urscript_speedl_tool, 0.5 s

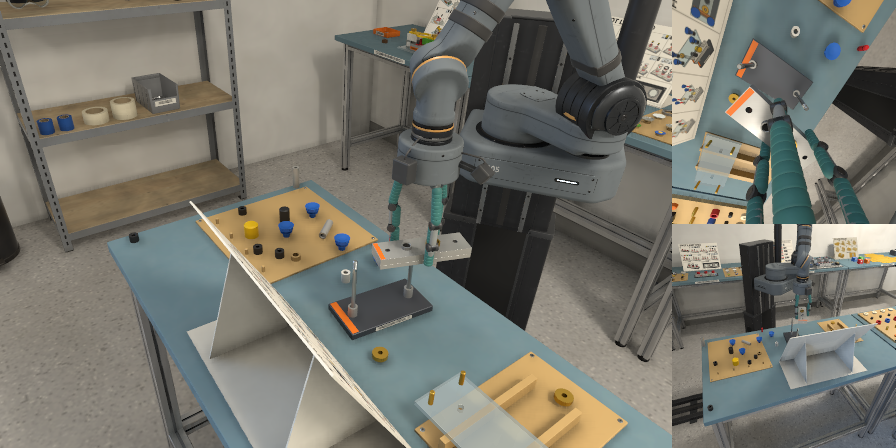R 155 515 750, 1 100 -1, -23 1 97, 71. Base. Camera 678, 1 54 84, 100 -2 0

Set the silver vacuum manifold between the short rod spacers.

speedl(in_tool([0.091, 0.072, -0.044, -0.02, 0.00, -0.45]), a=5)
rq_move(135)
set_base([0.000, 0.000, 0.000])
